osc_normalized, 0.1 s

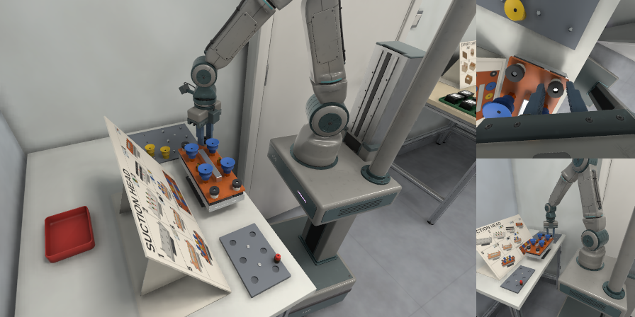R 413 -119 111, 0 0 -100, -79 -61 0, 35. Base. Camera 586 590 621, -30 -72 -63, -94 33 7

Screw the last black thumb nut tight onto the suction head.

[0.005, 0.002, 0.002, -0.001, -0.001, 0.362, 0.36, 0.000, 0.000, 0.000]
